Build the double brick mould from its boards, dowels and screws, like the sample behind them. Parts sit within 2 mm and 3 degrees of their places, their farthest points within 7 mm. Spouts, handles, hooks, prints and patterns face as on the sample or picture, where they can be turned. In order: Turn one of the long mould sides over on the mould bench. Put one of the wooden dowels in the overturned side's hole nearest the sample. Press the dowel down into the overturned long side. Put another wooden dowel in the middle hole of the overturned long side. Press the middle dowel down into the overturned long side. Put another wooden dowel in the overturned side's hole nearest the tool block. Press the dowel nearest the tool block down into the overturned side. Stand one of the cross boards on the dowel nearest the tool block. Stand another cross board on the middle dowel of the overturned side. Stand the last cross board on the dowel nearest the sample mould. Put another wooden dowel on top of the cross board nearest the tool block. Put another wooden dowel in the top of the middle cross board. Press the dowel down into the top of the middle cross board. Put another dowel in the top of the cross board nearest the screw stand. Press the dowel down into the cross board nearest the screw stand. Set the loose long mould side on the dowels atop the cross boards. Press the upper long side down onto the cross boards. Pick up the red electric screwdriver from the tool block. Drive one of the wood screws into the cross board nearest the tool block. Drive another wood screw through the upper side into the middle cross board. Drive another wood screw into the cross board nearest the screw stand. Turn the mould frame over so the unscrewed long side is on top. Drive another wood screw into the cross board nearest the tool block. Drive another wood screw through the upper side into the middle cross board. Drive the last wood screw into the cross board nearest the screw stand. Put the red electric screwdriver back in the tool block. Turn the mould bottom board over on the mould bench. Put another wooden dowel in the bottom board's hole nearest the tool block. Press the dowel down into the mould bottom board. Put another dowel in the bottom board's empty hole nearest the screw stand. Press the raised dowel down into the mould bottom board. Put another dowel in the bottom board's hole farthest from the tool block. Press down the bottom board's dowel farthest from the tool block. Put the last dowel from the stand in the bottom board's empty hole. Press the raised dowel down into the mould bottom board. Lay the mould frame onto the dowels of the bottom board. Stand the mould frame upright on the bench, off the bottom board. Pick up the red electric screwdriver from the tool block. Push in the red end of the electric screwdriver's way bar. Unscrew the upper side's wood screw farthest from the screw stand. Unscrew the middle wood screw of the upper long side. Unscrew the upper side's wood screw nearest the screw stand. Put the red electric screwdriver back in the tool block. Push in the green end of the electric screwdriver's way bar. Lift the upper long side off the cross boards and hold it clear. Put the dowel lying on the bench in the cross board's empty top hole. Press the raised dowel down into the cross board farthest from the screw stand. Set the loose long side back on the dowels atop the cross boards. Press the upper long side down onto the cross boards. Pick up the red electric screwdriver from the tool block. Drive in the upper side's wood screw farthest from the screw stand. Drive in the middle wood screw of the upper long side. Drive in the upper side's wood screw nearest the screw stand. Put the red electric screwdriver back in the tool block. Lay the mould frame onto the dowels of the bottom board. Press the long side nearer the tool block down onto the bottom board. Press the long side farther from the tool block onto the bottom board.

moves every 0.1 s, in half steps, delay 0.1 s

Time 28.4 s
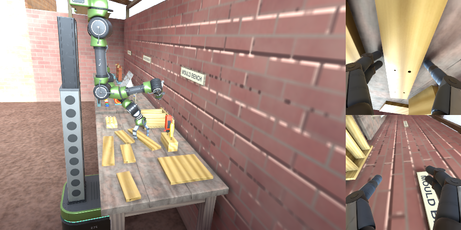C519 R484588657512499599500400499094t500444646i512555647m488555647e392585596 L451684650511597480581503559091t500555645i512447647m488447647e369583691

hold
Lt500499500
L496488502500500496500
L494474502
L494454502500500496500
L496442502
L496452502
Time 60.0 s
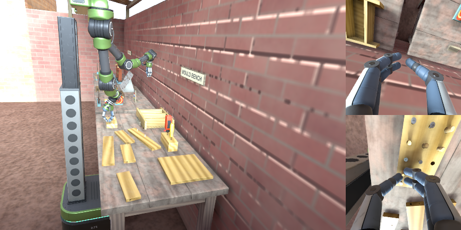C519 R373672696500600500583500556002t500490646i512509647m488508646e390580627 L443591830500600500450501587009t500513645i512488647m488488646e398558751

R545456453520484495500
R563468438527478490500
R574478426529472486500
R578480421529470484500
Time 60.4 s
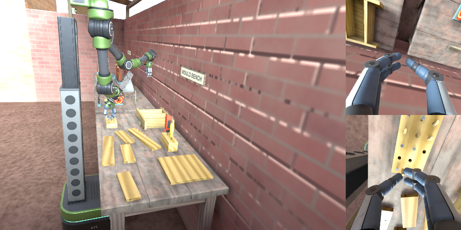C519 R380664690502599511578492562002t500490646i512509647m488508646e391584612 L443591830500600499450501587009t500513645i512488647m488488646e398558751

R579480419525468483500
R583480419523466483500
R585480417519464481500
R587480415515462479500
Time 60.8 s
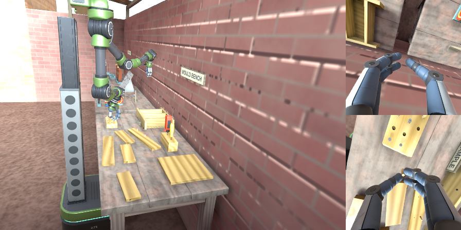C519 R394661677507596528564474573002t500490646i512509647m488508646e390585591 L443591830500600500450501587009t500513645i512488647m488488646e398557751

R589480413511462477500
R593480412507462478500
R593478412501462480500
R595478412495462480500
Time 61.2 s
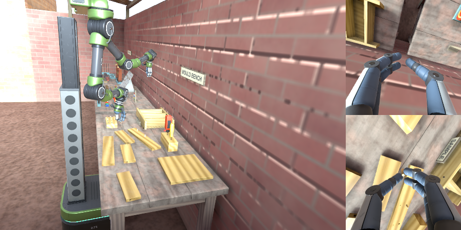C519 R412657661511592538539461583002t500490646i512509647m488508646e382582574 L443591830500600500450501587009t500513645i512488647m488488646e398557751

R593478412491462482500
R595480412487462483500
R595478414481464485500
R595478414477466487500
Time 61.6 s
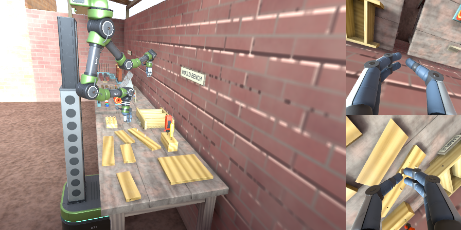C519 R427653648511592537518461591002t500490646i512509647m488508646e375581573 L443591830500600500450501587009t500513645i512488647m488488646e398557751

R595478414473468492500
R597478414470470496500
R599478416468472500500
R597478416464474504500
